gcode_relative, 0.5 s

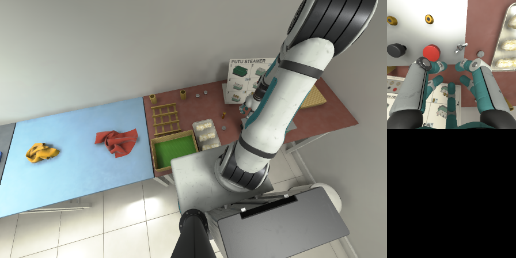R 371 -269 162, 0 1 -100, 84 55 1, 39, tips 0 -28 146, 25 -8 145, 16 22 146, -16 23 145, -26 -8 146. Base. Camera 0 168 936, 42 -11 -90, -27 -96 0

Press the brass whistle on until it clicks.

G91 G1 X70.9 Y81.1 Z-32.8 A-0.7 B0.3 C8.3 S39.8
M100 (thumb) 0.0 0.5 0.3
M100 (index) 1.9 -0.1 0.6
M100 (middle) -0.1 -0.3 0.6
M100 (ring) 0.4 -0.1 0.7
M100 (little) 0.4 0.1 0.6
